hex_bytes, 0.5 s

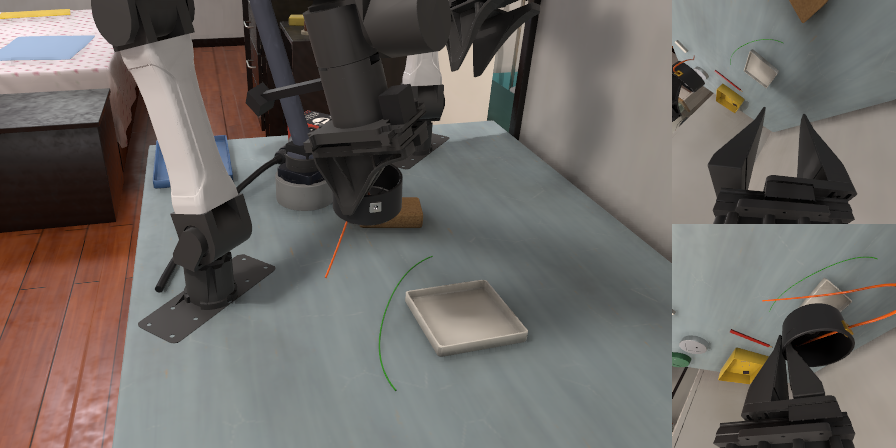R 13 296 572, 26 96 -7, 49 -7 87, 4. L 186 237 883, 4 84 -54, 78 31 54, 47. Camera 489, 0 49 87, 100 -1 0

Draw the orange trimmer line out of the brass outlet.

6D2D308A48777D7941FFF7D17338077E5880B766AC
